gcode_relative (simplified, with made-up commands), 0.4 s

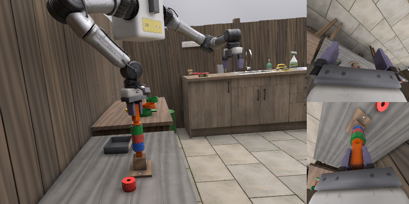R 222 -416 985, 0 1 -100, -21 -98 -1, 25. L 485 210 1126, 1 -3 -100, 88 -47 3, 94. Base. Camera 780 -1154 1188, -52 83 -18, 85 52 -7

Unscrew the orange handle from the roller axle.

T1 G91 G1 X0.1 Y0.2 Z0.2 A0.0 B-0.1 C44.6 S0.0
